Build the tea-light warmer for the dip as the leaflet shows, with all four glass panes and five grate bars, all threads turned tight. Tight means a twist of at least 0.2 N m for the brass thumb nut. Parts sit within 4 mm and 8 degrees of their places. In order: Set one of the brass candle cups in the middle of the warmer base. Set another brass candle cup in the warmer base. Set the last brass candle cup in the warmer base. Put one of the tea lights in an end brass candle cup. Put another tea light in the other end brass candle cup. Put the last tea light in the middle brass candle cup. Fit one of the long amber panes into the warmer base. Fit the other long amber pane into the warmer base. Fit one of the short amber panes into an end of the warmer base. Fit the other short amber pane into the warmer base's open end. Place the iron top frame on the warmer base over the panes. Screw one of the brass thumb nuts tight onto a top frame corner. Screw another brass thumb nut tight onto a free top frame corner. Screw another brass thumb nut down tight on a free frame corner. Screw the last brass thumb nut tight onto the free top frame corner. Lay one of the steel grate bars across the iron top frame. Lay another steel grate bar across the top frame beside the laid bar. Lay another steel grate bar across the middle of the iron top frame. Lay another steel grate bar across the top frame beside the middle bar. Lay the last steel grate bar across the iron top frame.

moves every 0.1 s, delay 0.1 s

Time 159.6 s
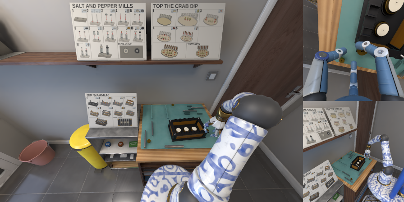C540 R609662354498600500522501597043t500472646i534496645m476514647e572552302

R508504496i499555500
R502504494i493553499
R496504494i487550498
R492504497i485543497
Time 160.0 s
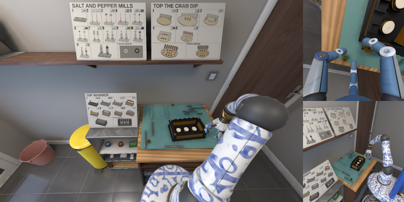C540 R611662350498600501522500598051t500472647i544511648m476514647e572550298

R490504501i484536496
R489504507i485531496
R491504513i488526496
R493503517i491525496
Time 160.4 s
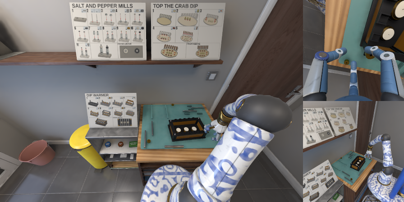C540 R606662348498600501522500597045t500472647i528522648m476514647e570549297

R496503523i495527497
R497503531i499529499
R498502531i505532501
R499502524i509541503
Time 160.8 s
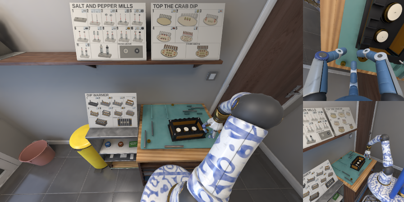C540 R604662354499600500523501597030t500472647i514505642m476514647e569550301

Ri513545505
Ri505501501
Ri500482500
Ri497478500
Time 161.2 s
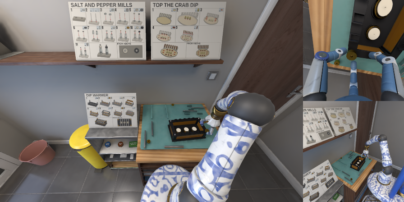C540 R603663359500600500524500597051t500472646i525538647m476514647e568552303

hold
R501500500i501489500
hold
hold
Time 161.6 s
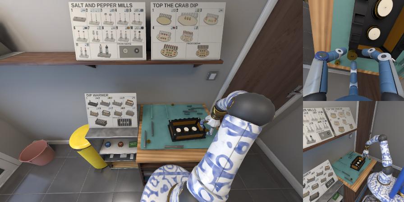C540 R603663359500600500525500597040t500472647i523519647m476514647e569552303

hold
Rt500505500i495496500m505496500
R499500500t500511500i490494500m510494500
Rt500512500i489493500m511493500
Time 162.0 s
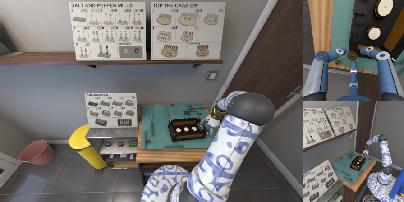C540 R603663359500600500525500597035t500475647i522513647m478513647e569552303

R500499500500501500500t500503499i495497498m505497498
R500499501500505500500t500512493i485491490m516491490
R500500502500510500500t500524484i473484477m528483476
R500500501500512500500t500531480i468482472m534480470
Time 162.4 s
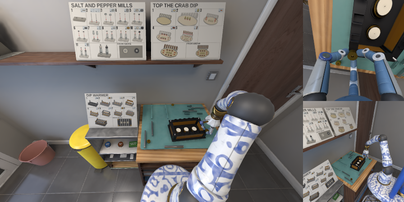C540 R603663358500600500529500596020t500479646i514508645m485509646e568552303

R500499501500512500500t500531480i468483473m532479471
R500498501500512500500m528477473
R500498501500512500500t500531480i467484473m522474477
R501498501500512500500m521473477
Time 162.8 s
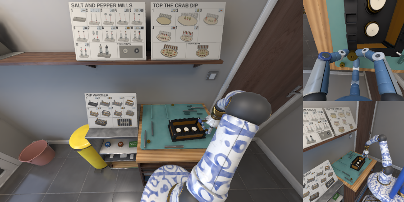C540 R603663359499600500545501589017t500480645i514505644m493513643e567552304

R503498499500513499500i470487475m521471476
R503498498500513499500i472488477m520470476
R503498498501512500500
R504498498501512500500t500531480i471490477m519468476
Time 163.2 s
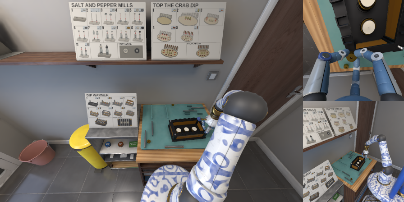C540 R603663359500600499560501580015t500480645i512503643m494514642e566552305

R504498498500511500500
R503497498500507500500i470492477m516466476
hold
Rt501530480i470494478m514464476
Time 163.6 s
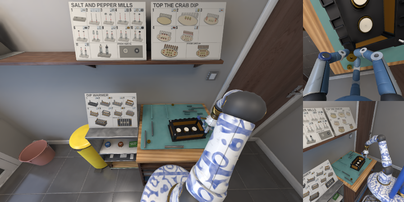C540 R603663359499600500569501572015t500480645i513502643m496514642e566552305

R503497498500501499500
Rt501531480i470495479m513463476
Rt501531480i469496479m513462476
Rt501524486i476493484m516470479
R504493498t500509496i491499496m507490495
R503489498t500499500i501500500m500501500
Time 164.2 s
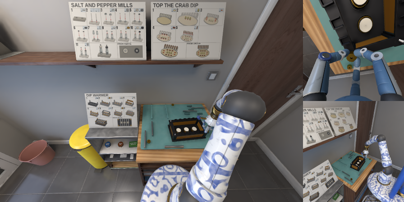C540 R603663359499600499569501572015t500480645i513502643m496514642e566552305

R503485498t500499500m499501500
R502485498t500499499i500501499m497501500
R501492500t500496500i504504501m492502502
Rt500491501i510509502m484502503
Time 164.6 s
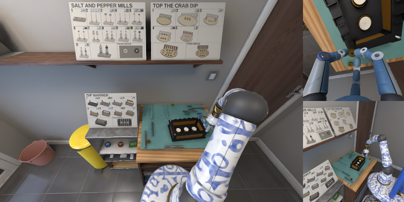C540 R604659359500600500570500572018t500479645i514502643m495515642e564551304

Rt500493502i510510503m484501504
Rt500496501i508508502m487500503
R500500499i505505502m492500502
R499500498
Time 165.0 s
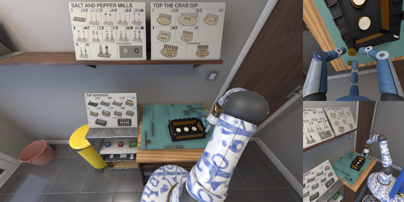C540 R604658359500600500570500572038t500471647i523512646m479516646e564551304

R498499496m497500500
Rt500499500i500501500
Ri500501500
hold
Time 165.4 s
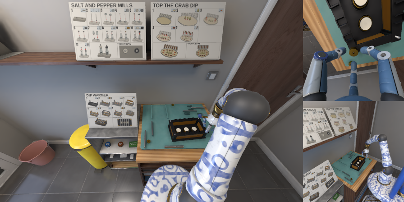C540 R603658358500600500570500572042t500471646i526514647m475515646e564550303

hold
R500504500t500501500i497499499m501499500
R500508500t500507498i490495496m508494497
R500510500t500502499i497498499m502498499
R500509500501500500500t500507498i491495497m509495497
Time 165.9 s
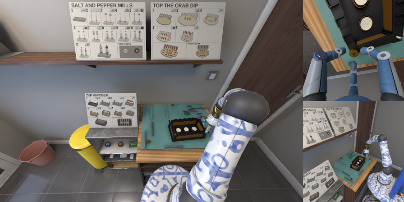C540 R603660358500600500570501572039t500472646i523513646m476514646e564551304

R500506500t500498501i505502502m497502502
hold
Ri506504502
Ri503502501
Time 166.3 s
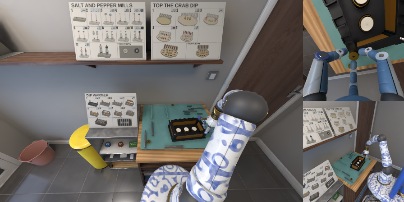C540 R603662358500600500570500572035t500474646i522512646m478513646e565551304

hold
hold
R508500494
R516500489
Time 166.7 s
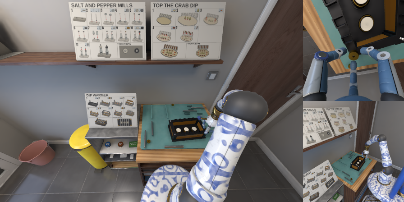C540 R603662357500600500570500572039t500472646i524514647m476514647e565551304

R516500487
R510500486499500500500
R504500485i497498499
R500500485i497496499
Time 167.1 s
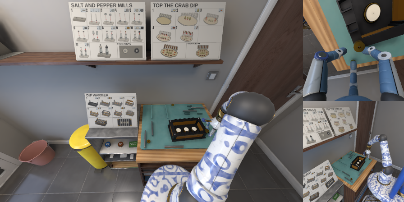C540 R609662351500600500570500572042t500472646i527519648m476514647e567551302

R494500486i496493499
R488500489i497493499
R485500495
R483501499i503487500
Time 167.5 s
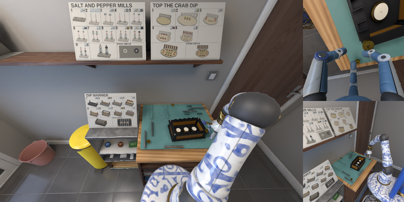C540 R607662347500600500570500571041t500472646i518524646m476514647e565549299

R483501504i507484500
R485502510i513487502
R492503515i513495503
R499502515i510501503
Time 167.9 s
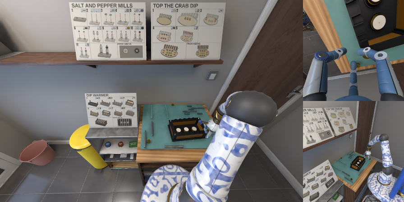C540 R601662350500600500570500571035t500472646i521507645m476514647e563548300

R505500512i507502502
R510499510i500506501e509506504
R513499506i500503500
R514500499i498503500
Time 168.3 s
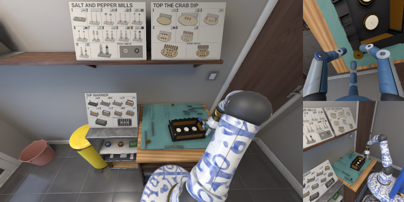C540 R604662355499600500570501572041t500472646i529510647m476514647e565550303

R513500493i495503499
R511500489i492502499
R506500486i489501498
R501500484i485499497
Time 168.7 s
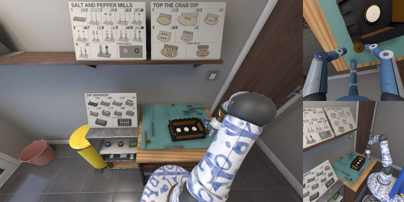C540 R609662352499600500570500572045t500472646i532518648m476514647e568551302

R494500485i488495497
R489500488i490494497
R486500494
R484500499i500492499
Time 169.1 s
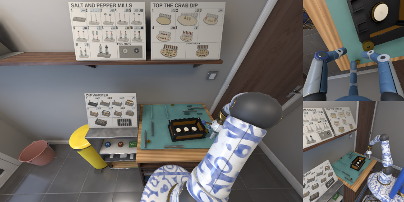C540 R606662347500600500570500571038t500472646i514521644m476514647e566549299

R486500505i505494501
R488501510i510495503
R493502513i513498504
R498502516i517501506
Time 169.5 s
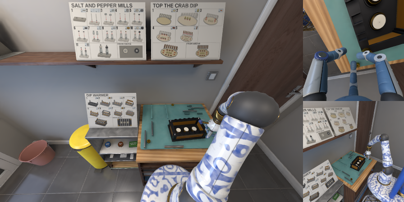C540 R602662350500600500570500571030t500472646i509510641m476514647e564548299

R503502522i522503508
R505502527i526508510
R503501523i532516512
R500499517i539526515
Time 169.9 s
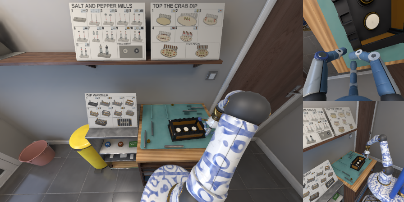C540 R604663356499600498570502572027t500472646i504491634m476514647e566551305

Ri540529513
Ri538527510
R499505503i539529509
R499502504i539530508
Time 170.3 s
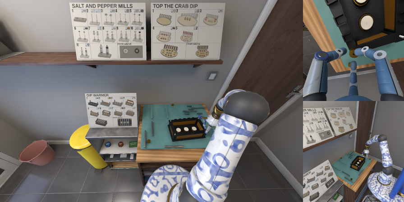C540 R604661358499600500570500572034t500472646i520503641m476514647e566551305

R500499504i538531507
R500493500i490498499
R500493499i475486498
R500497500i473484498
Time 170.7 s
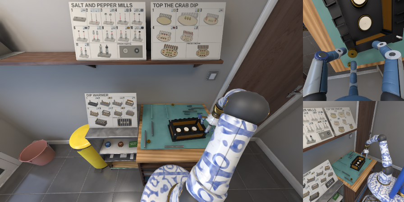C540 R604660359500600500570501572056t500472646i546527649m476514647e565551304

hold
R500503499
R500507500i497498499
R500508500
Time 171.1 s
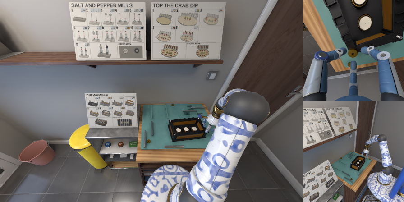C540 R604660358500600500570501572040t500472646i525515647m476514647e565551304

R500506500
hold
hold
hold
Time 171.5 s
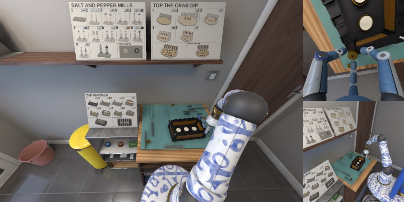C540 R604662359500600500570501572039t500472646i524514647m476514647e566552305

R506501493
R513501487501500500500
R513500485
R510500486
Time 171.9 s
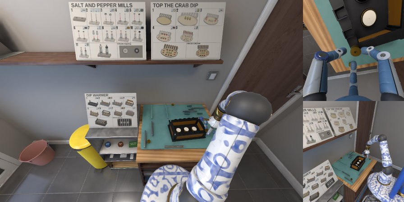C540 R607663355500600501570500572041t500472646i527515647m476514647e567552304

R504500485
R499500485i496496499
R494500486i495493498
R489500489i495491498
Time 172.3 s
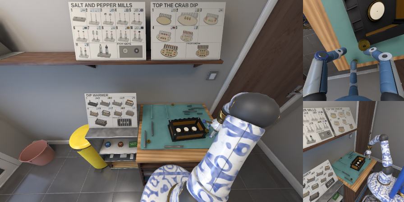C540 R609663350500600501570499571043t500472646i525523648m476514647e567550300

R485500494i499488498
R483500499i502487499
R482501504i505483500
R485501510i511488502
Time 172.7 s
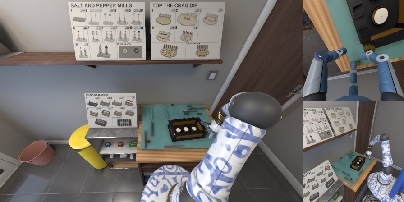C540 R604662348500600501571499571034t500472646i513515643m476514647e565548299

R493502514i512496503
R500501515i507502502
R505500513i503506502
R509500510i500507501
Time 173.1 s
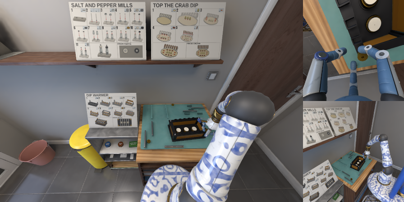C540 R602663353500600500570500572038t500472646i525507646m476514647e564549301

R513499505
R515500499
R514500493i495503500
R510500489i493501499
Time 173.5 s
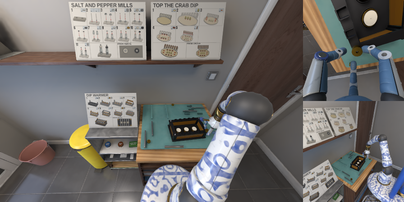C540 R607663355499600500570500572043t500472646i529515648m476514647e567551303

R505499486i491499498
R500499485i492496498
R494500487i494495498
R489500489i496495499
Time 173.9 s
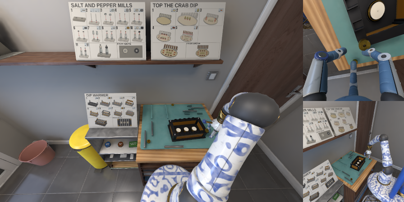C540 R608663349500600501570499571039t500472646i520520646m476514647e567549300

R485500494
R483501499i502491500
R484501505i507490501
R487502511i512492503
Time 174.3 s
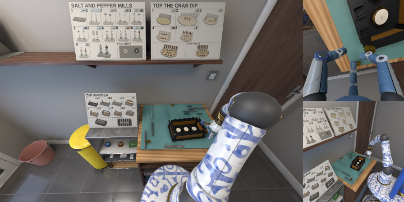C540 R604662348500600501570499571035t500472646i510519643m476514647e565548299

R492502515i516496504
R497502517i519500506
R503503523i523503507
R508502526i521508507
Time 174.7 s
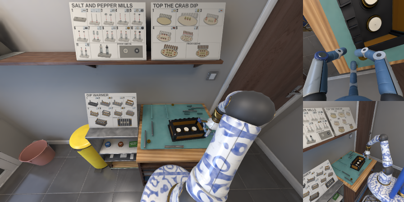C540 R602662355500600501570500572036t500472646i523504644m476514647e565550303

R507501518i514510504
Ri498506501
Ri493504499
Ri491501499
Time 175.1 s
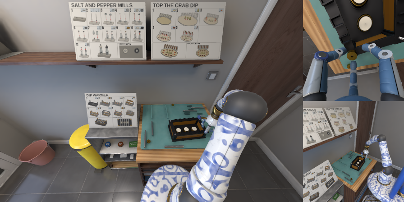C540 R604662359500600500570500572044t500472646i532514648m476514647e566552305

Rt500502501i494499499m503499500
R500500500t500507500i492496499m507496500
Rt500512500i488494499m511494500
Rt500512500i489494500m510494500
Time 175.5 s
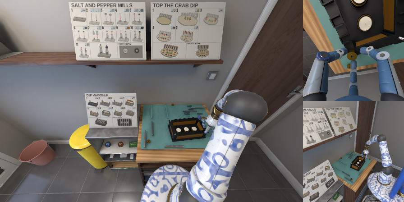C540 R604663359500600501570500572032t500476647i523512647m480512647e566552305

R501500500500501500500t500503498i496498498m503498498
R501500501500505499500t500513492i486492490m515491489
R501501501500509500500t500524484i474485479m527483477
R501500500500511500500t500530480i470483474m532481472
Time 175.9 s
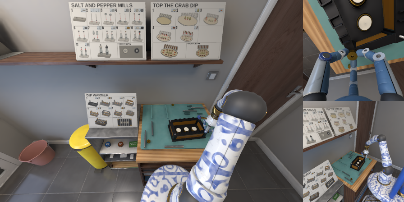C540 R604663359500600500573500568019t500479646i514508644m486509645e565552305

R501498500500512500500t500530480m531480472
R501498501500513500500i470483475m529479473
R501498501500512500500m528478474
R501498501501512499500m527477474
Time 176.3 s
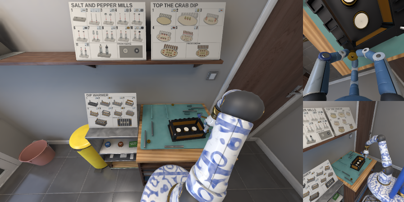C540 R604663358499600500584501555017t500480645i515507643m490511644e565552306

R501498501501513499500
R501498501500513500500i468486475m524476475
R501498502500513500500
R501498502500513500500i465488474m522474476
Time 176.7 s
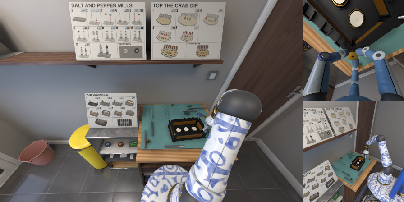C540 R604663358499600500592501538018t500480645i517505644m492511643e564552307

R501498502501512499500
R501498502501508499500m521473476
hold
Rt501530481i465489474m520472475
